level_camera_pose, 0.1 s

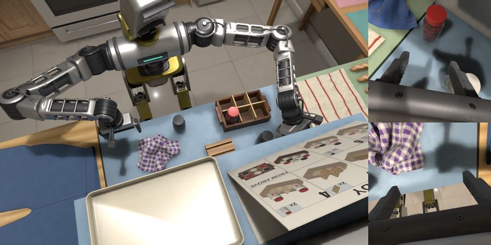R -268 868 324, 0 100 0, -96 0 -28, 110. L 415 893 280, 44 73 -52, -76 0 -65, 69. Base. Camera 1849, -4 92 39, 100 4 0
R433717331500600500404500472110 L604723320544573448424500435069 B500500500

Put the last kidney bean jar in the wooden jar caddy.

L609726313544573448424500435069
